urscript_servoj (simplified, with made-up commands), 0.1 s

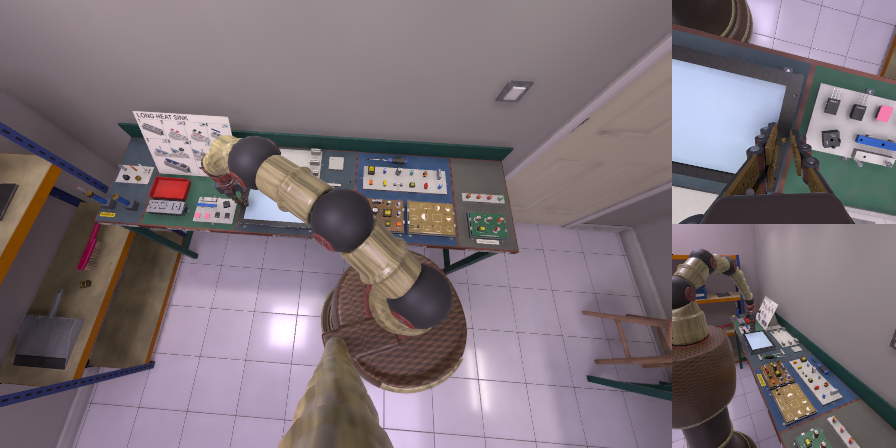R joints -37 62 24 52 0 42 -139, 623 441 39, 0 0 -100, 8 100 0, 20. Torso joints 423. Base. Camera 34 184 1053, 34 -10 -93, -27 -96 1
servoj([-0.6379, 1.0782, 0.4142, 0.9158, 0.0038, 0.7273, -2.4313])
rq_move(217)
set_torso([0.423])
set_base([0.000, 0.000, 0.0000])

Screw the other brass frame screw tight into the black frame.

servoj([-0.6348, 1.0754, 0.4165, 0.9195, 0.0024, 0.7255, -2.8182])
set_base([0.000, 0.000, 0.0001])
